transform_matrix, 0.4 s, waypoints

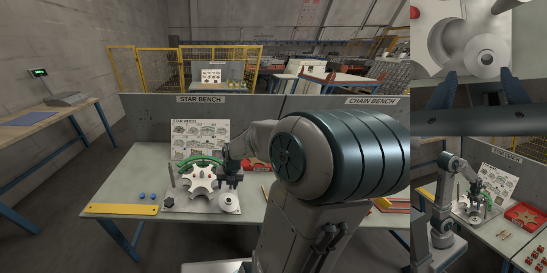R 406 14 137, 6 0 -100, -10 -99 -1, 58. Base. Camera 11 144 688, 83 -6 -56, -7 -100 0
matrix: 0.993 -0.102 0.063 0.406 -0.102 -0.995 0.002 0.014 0.063 -0.008 -0.998 0.137; gripper: 0.058
base: 0.000 0.000 0.000

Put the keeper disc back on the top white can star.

matrix: 0.995 -0.101 0.004 0.400 -0.101 -0.995 0.003 -0.002 0.004 -0.003 -1.000 0.089
